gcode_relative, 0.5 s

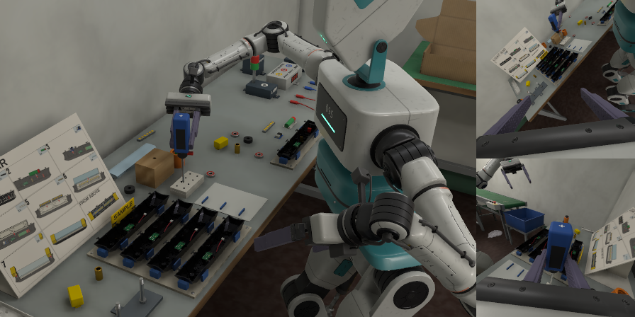R 486 -225 179, 26 87 -42, 96 -29 0, 42. L 350 381 288, 41 -62 -67, -91 -24 -34, 128. Base. Camera 641 1219 1009, -18 -84 -52, -98 20 3

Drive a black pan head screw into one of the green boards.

T1 G91 G1 X-1.9 Y1.0 Z-16.7 A-0.6 B0.0 C0.0 S31.7
